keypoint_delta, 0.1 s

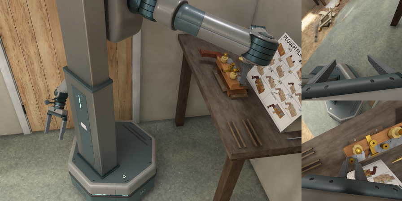R 489 947 1208, 0 100 0, 40 0 92, 20. L -543 1454 1262, -18 77 -61, -79 26 56, 128. Base. Camera 1845, 2 67 74, 100 -3 0

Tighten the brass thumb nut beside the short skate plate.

R499500501499500525502500472 L500500500 B500500500
